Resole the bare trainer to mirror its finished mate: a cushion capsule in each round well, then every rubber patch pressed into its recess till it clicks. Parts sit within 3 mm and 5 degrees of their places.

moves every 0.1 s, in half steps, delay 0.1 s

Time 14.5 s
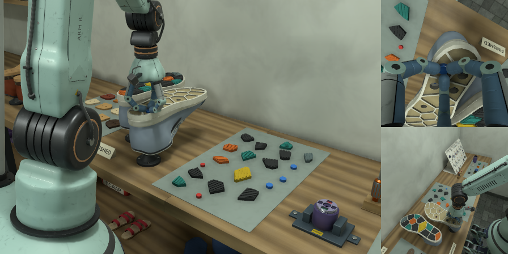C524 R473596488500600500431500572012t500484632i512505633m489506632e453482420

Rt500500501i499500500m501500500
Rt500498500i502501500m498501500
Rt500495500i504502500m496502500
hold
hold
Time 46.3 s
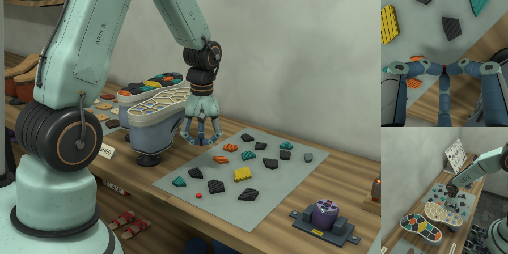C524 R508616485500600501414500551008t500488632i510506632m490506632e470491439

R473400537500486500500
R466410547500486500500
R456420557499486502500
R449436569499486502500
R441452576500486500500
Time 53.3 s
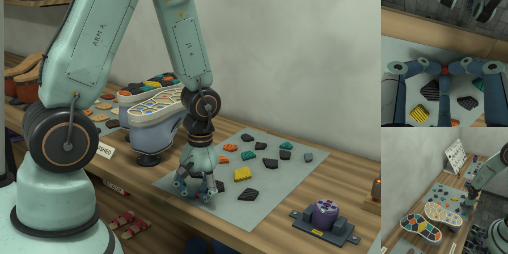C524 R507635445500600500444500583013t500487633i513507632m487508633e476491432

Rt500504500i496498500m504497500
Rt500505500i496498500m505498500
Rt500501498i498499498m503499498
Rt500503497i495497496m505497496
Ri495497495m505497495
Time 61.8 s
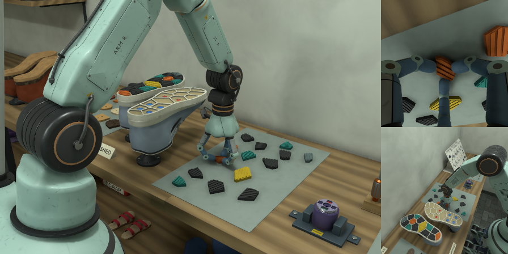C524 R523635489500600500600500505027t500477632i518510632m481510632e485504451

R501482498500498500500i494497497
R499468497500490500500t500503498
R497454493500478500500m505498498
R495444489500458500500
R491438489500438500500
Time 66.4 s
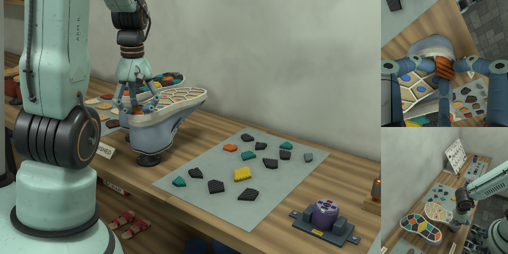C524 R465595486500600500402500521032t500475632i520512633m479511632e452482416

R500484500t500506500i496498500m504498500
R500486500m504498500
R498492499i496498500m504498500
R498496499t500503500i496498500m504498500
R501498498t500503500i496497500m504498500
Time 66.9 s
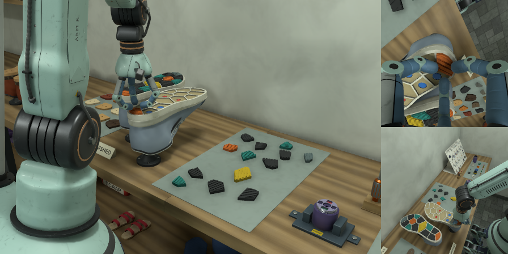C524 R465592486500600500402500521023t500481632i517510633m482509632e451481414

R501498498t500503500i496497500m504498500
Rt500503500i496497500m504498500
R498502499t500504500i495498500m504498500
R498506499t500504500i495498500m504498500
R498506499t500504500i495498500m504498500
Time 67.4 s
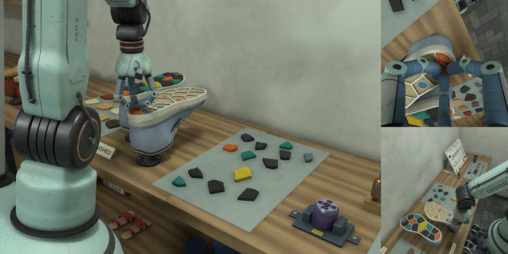C524 R465592485500600500402500522010t500486632i511506633m489506633e451481413

R500506500t500504500i495497500m504498500
R501510498t500504500i495497500m504498500
R501514498t500504500m504498500
R500516500t500505500m504498500
R500524500t500501499i499499499m501500499
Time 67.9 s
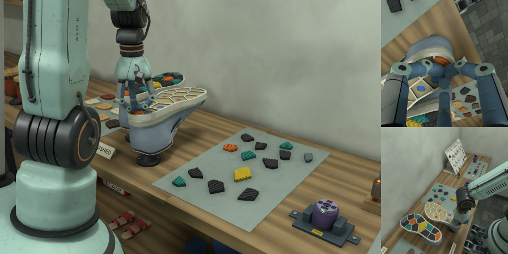C524 R464593485500600500402500521000t500491633i506503633m492504633e452481414

R500532500t500503498i495497497m504498497
R500538500t500504497i492495495m507496495
R500536500t500506497i490494495m509495495
Rt500505499i492495497m509495497
hold
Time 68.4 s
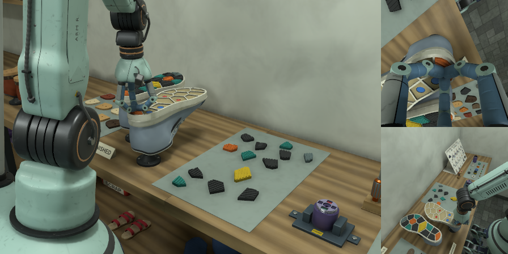C524 R464595485501600501402500522000t500492629i505503629m492504630e452482415

hold
R500510500t500504500i494496498m507496498
R501488498t500499501i500500501m502499500
R507478497497496501500t500484502i516509502m486508502
R519474493499492502500t500479501i521512501m482511501
R543480483500486500500t500482501
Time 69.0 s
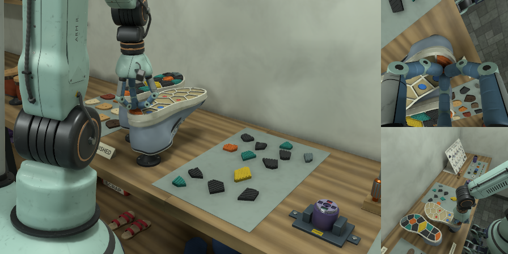C524 R466591485500600500402500519023t500479632i516509632m483509632e451481413

R570488472500480500500
R590502464500476500500
R601520462500476500500
R600540463500476500500
R592558468499474497500
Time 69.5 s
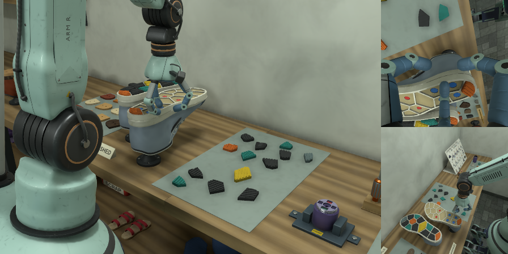C524 R490594475499600500400499498043t500470633i526515632m475515633e450481416

R577580475499474497500
R559596484499476497500
R536606493499478497500
R521610497501480498500
R509594501501486498500
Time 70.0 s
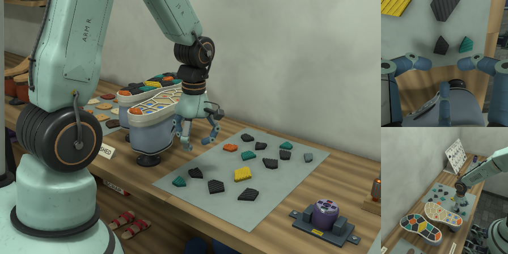C524 R504619471499600500403499476043t500470633i526515632m475515633e466488433

R503574502499492497500
R499552502
R499532502501498498500
R499516502
hold
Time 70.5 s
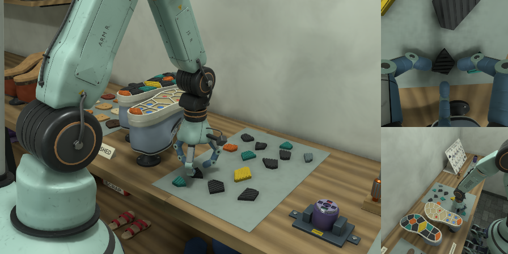C524 R504632472500600500404500472043t500470633i526515632m475515633e474493441

hold
hold
R500508500
R500516500
R500514500
R500508500t500506500i496498500m504497500
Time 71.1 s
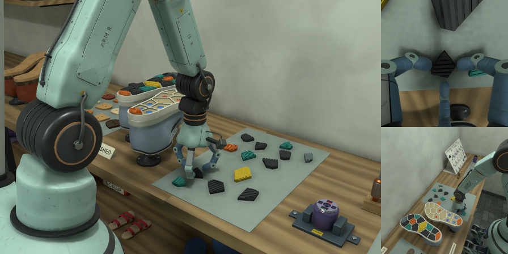C524 R504634472500600500404500472043t500470633i526515632m475515633e475494442

hold
Rt500505500i496498500m504498500
Rt500503500i496498500m505498500
Rt500503500i496498500m505498500
Ri500500501m502499500
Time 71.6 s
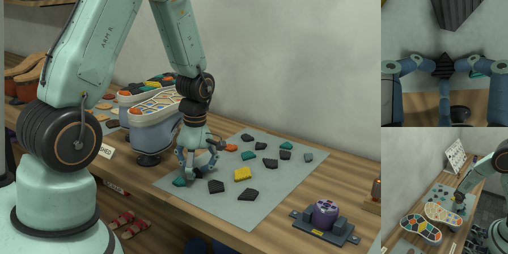C524 R504635472500600500404500472031t500477633i521512633m480512633e476495443

Rt500499499i498499499m502499498
Rt500501498i495497497m505497497
R500500500500502500500m505497497
R500490500500508500500t500503499
R500474500500518500500i495498498m506498498
R496450502500532500500t500504498i494497497m506497497
R489428505500546500500i493497497m507497497
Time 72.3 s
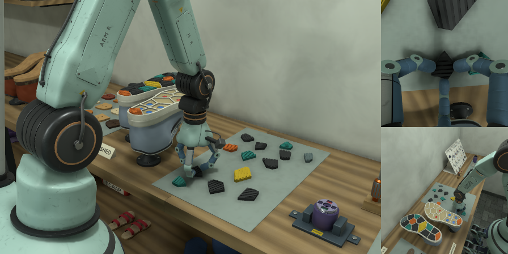C524 R504632472500600500402500479030t500476632i521512632m480511633e474494441

R482412509500554500500t500505498i492496496m508496496
R477404513499556502500m508496495
R466404518499556502500t500506497i491495495m509496494
R457406524499556502500
R447416529499556502500
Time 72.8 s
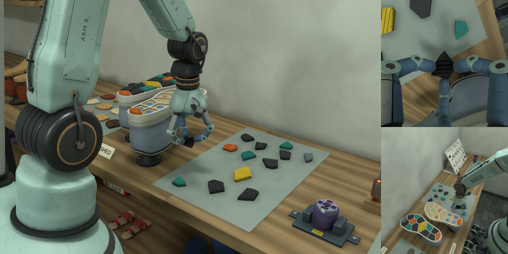C524 R497606475500600500405500532030t500477633i521512632m480511633e456483424

R439422533499554502500
R430434539500550500500
R426450542500544500500
R431474538501532503500
R444498530501520503500
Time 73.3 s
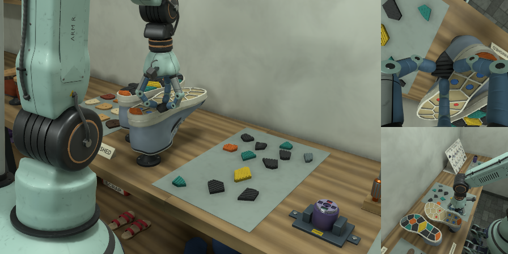C524 R479588485501600500429501570030t500477633i521512632m480511633e451481415

R465512520
R486518510
R495514504
hold
hold
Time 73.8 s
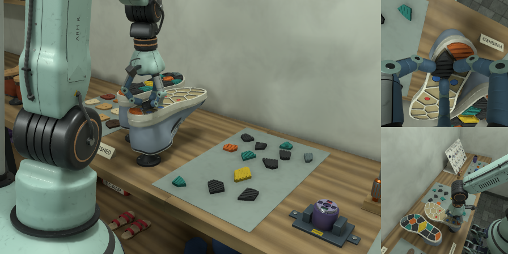C524 R473591489500600500433500575030t500477633i521512632m480511633e452482418

hold
R503504499500502500500
R503510499
R502512501500502500500
R500512500
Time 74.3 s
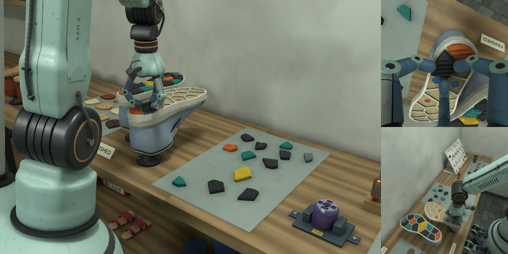C524 R473592489500600500434500575030t500477633i521512632m480511633e452482418

R500508500
R500504500t500504498i493496497m507497497
R500502500t500501499i498499499m503499499
Rt500499500i501501500m499501500
Rt500497500i503502500m497502500
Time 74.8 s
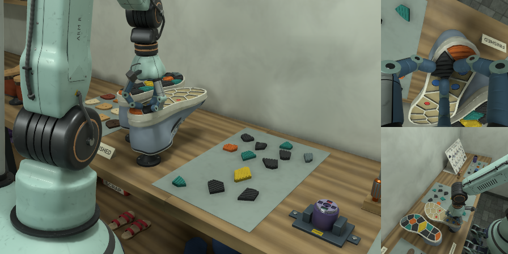C524 R473594489500600500434500575031t500477632i521512633m480511633e453482419

hold
Ri502501500m498501500
Rt500499500
R500494500
R500490500t500506500i496498500m505498500
R500490500t500506500
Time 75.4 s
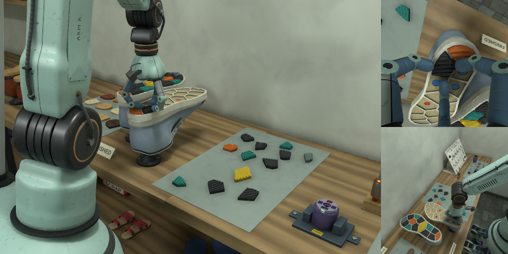C524 R473593489500600500434500575036t500474633i523513633m477512633e453482419

R500494500i496498500m505498500
R500496500t500503500i496497500m505497500
R499496497t500502500i496497500m505497500
Rt500503500i496497500m505497500
Rt500503500i496498500m505497500
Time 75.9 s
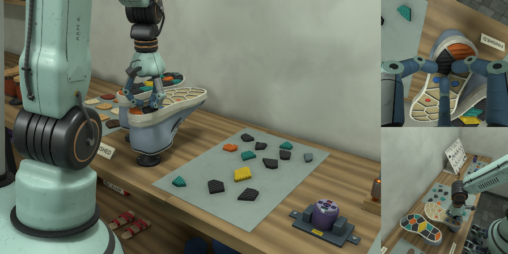C524 R473591488500600500434500575021t500481633i517509633m485509633e452482418

Rt500504500i496498500m505497500
R501502498t500504500i496498500m505497500
R501504498t500504500i496498500m505497500
Rt500505500i496498500m505497499
R498504499t500505500i496498500m505497499
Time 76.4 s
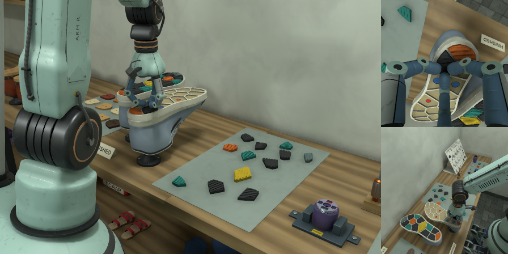C524 R473592488500600500434500575009t500486633i512507633m492505633e452482418

R498506499t500505500i496497500
R500510500t500505500i495497500
R501514498t500505500i495497500
R501516498t500502498i497499498m503498498
R500524500t500504497i494497496m507496496
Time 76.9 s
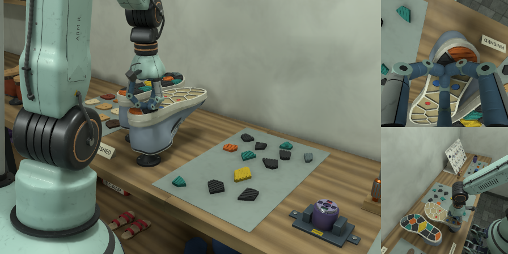C524 R473593488500600500434500575000t500492633i508504634m495503633e452482418

R500532500t500506495i491495493m510494493
R500538500t500507496
R501536498
hold
Rt500505499
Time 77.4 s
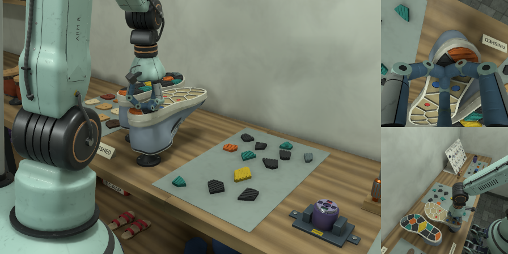C524 R473595488500600501434499575000t500493629i507503629m495503630e453482419

hold
R499528497
R499510497t500501501i496498499m504497499
R501488498t500495502i502502501m497502501
R508478498t500480502i517510502m481510502
R521476502t500479502i518511502m480511501
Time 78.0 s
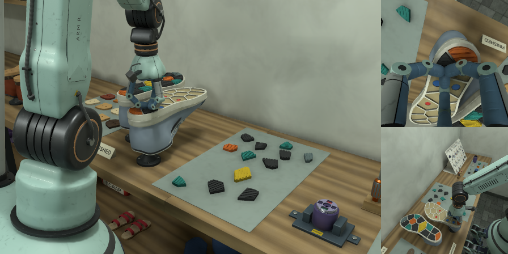C524 R474592488500600500434500575008t500486632i511506631m491506631e452482418

R545484509500504500500m484509501
R569492515t500494500
R590502520500504500500t500498500
R602510521500506500500
R606518521500506500500
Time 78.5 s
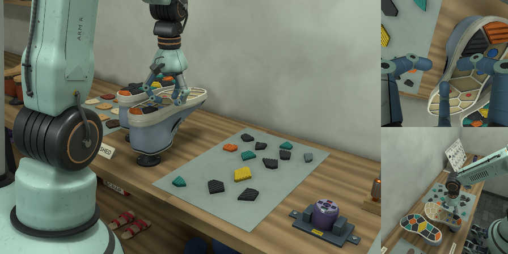C524 R494591492499600500437499578042t500470633i525514633m475514632e457484426

R602524523499504497500
R602530523499504497500
R600532524501506498500
R599536526501506498500
R597540527501504498500
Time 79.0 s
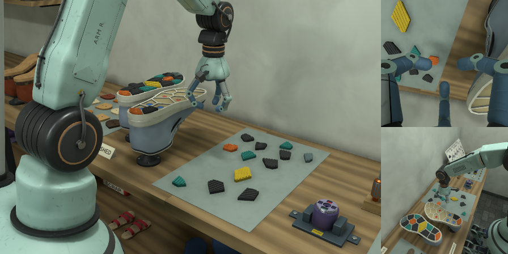C524 R519598497499600500441500581043t500470633i525514633m475514632e468490438

R596544529501504498500
R595548531501506498500
R591554530499506497500
R585560531499504497500
R573570535501504498500
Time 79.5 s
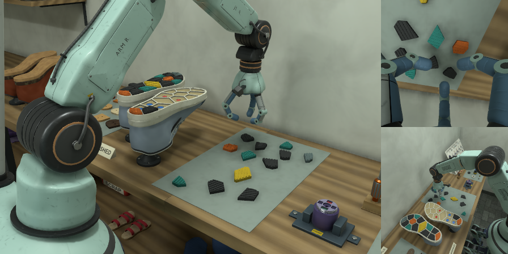C524 R547613505499600499445500583043t500470633i525514633m475514632e490510454

R561578534501504498500
R538574526
R518564517501502498500
R505548511
R501530506
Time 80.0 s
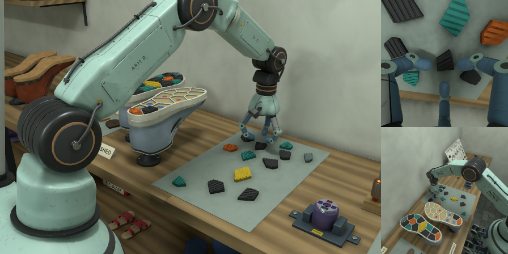C524 R556630511499600500447500585043t500470633i525514633m475514632e499525461

R499514502
hold
hold
hold
R500508500
R500514500
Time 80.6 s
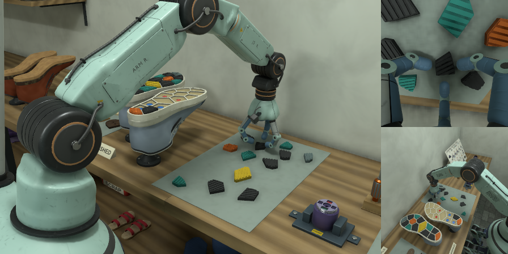C524 R556632511500600500447500585043t500470633i525514633m475514632e500526461

R500514500
R500510500t500507500i495498500m504498500
hold
Ri495497500m504498500
Rt500503500i495497500m504498500
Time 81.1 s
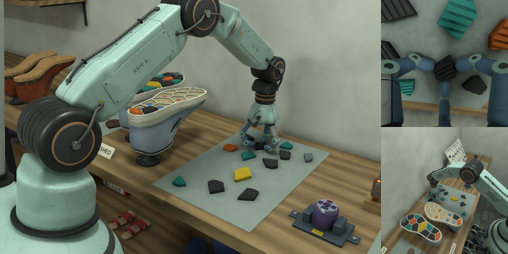C524 R556635511500600500447500585034t500476633i522513633m478513632e500527462

Rt500498499i500499499m504498500
Rt500500499i498498498m502499499
Rt500502497i494497496m505497496
Rt500504498
R500498500t500502499i496498498m503498498
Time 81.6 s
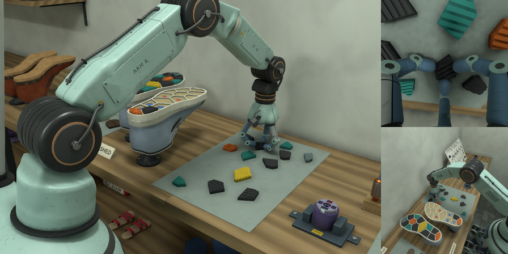C524 R556635511500600500447500585030t500476632i520511632m480511632e500527462

R500486500500502500500t500502499
R497470498t500503499i495497498m504498498
R485446494500506500500
R469428489500508500500
R448418484500510500500i496497497
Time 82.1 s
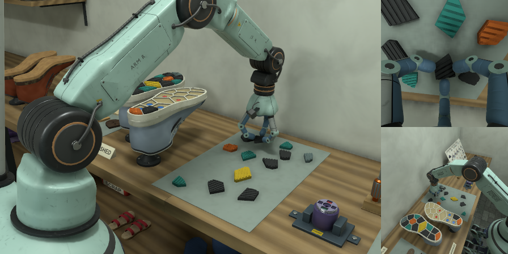C524 R553624510500600500450500587030t500476632i519511632m480512632e496519459

R429414481500510500500t500503498i495496497m504497498
R415420479500510500500t500504498i494496496m505497498
R408428479499510502500m506496497
R404436478499510502500t500505498i493495496
R401442479499510502500
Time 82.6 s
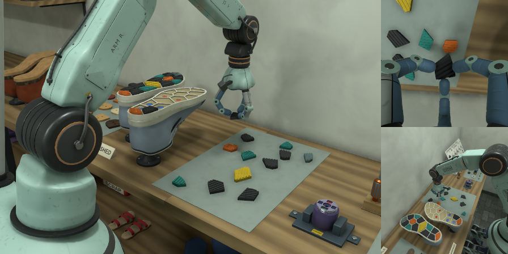C524 R530603505501600501458500591029t500476632i519511632m480511632e478499447

R397444481499510502500
R393448480499510502500
R393456480499508502500
R391460479498508503500
R390466481498510503500
